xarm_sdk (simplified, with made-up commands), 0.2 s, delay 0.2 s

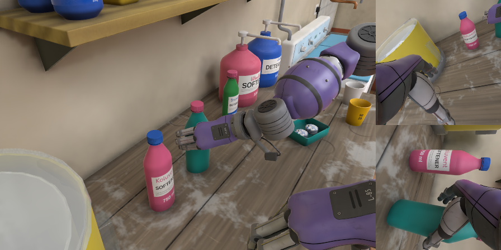R 695 -222 115, 49 -65 -59, 80 60 0, 90, tips 15 -6 125, 21 99 126, 4 100 125, -12 100 122. L 476 129 234, 0 0 -100, -100 0 0, 96, tips 15 12 123, 21 -106 124, 4 -106 125, -13 -107 122. Camera 558 337 547, 24 -80 -55, -96 -27 -3
right.set_servo_cartesian([694.7, -222.2, 115.1, 179.6, 54.1, 126.3])
right.set_gripper_position(799)
right.move_thumb(15.2, -5.8, 124.5)
right.move_index(21.4, 99.1, 125.8)
right.move_middle(4.3, 99.7, 125.2)
right.move_ring(-12.3, 99.9, 121.8)
left.set_servo_cartesian([475.7, 128.5, 233.9, 180.0, -0.1, -90.0])
left.set_gripper_position(850)
left.move_thumb(15.1, 12.0, 123.1)
left.move_index(21.1, -105.7, 124.2)
left.move_middle(4.0, -106.2, 125.3)
left.move_ring(-12.5, -106.9, 121.5)

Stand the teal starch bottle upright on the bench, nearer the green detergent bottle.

right.set_servo_cartesian([665.9, -189.7, 145.5, 179.6, 54.2, 126.3])
right.move_thumb(15.2, -6.7, 124.3)
right.move_index(21.4, 99.2, 125.8)
right.move_middle(4.3, 99.9, 125.3)
right.move_ring(-12.4, 100.2, 121.8)
left.set_servo_cartesian([475.6, 128.6, 234.0, 180.0, -0.1, -90.0])
